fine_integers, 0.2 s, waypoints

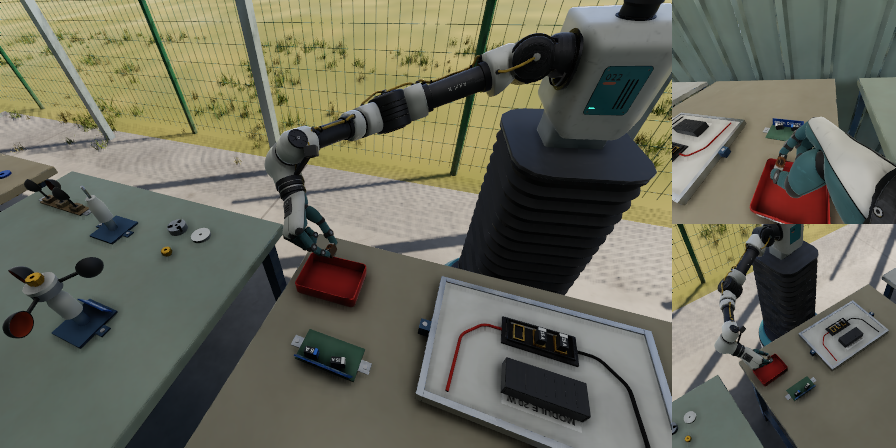R 459 -585 937, 12 69 -71, 98 -17 0, 12, tips 16 27 124, 15 63 125, 7 45 62, -10 43 56, -22 42 51. Base. Camera 905 -429 1442, -70 -21 -68, -22 97 -7
45940,-58541,93673,-19317,-16223,-7971,1163,1583,2738,12402,1531,6329,12483,673,4474,6243,-1015,4327,5609,-2208,4158,5072,0,0,0

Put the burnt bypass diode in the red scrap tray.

45917,-58432,91786,-19708,-16572,-7494,0,1933,6628,10610,2217,2645,10485,669,4480,6242,-1030,4299,5629,-2176,4158,5064,-6,-3,2
